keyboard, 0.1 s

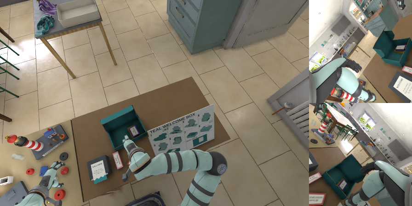R -138 743 145, -7 99 11, -54 -13 83, 74, tips 13 -4 104, 17 83 105, 3 83 105. L -437 744 33, -2 99 14, 15 14 -98, 69, tips 13 2 105, 18 -80 106, 3 -80 106. Base. Camera 1878, -3 89 45, 100 4 0

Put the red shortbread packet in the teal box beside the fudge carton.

R> d1 B 10 9 -0.7
